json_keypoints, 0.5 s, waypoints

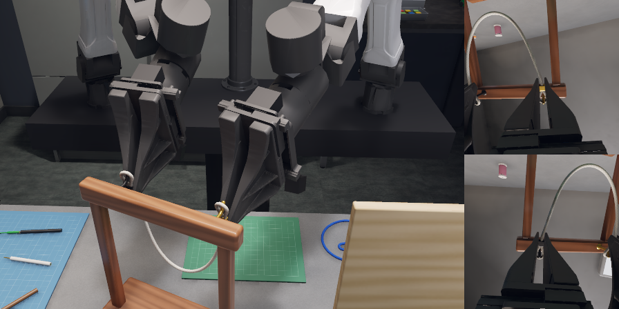R 538 -108 189, 92 -22 -33, 24 97 0, 8. L 584 6 187, 80 -49 -33, 52 85 -1, 8. Camera 953 26 513, -83 -4 -55, -4 100 0
{"right": {"points": [428.2, -80.9, 228.7, 535.0, -121.5, 189.2, 541.7, -93.9, 189.2]}, "left": {"points": [487.0, 64.9, 226.1, 591.0, 17.8, 186.5, 576.2, -6.5, 186.7]}}

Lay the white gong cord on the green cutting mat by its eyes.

{"right": {"points": [408.7, -73.2, 267.9, 506.0, -106.9, 205.6, 510.7, -87.4, 205.5]}, "left": {"points": [465.2, 70.7, 265.7, 557.9, 25.3, 203.7, 547.4, 8.2, 203.8]}}
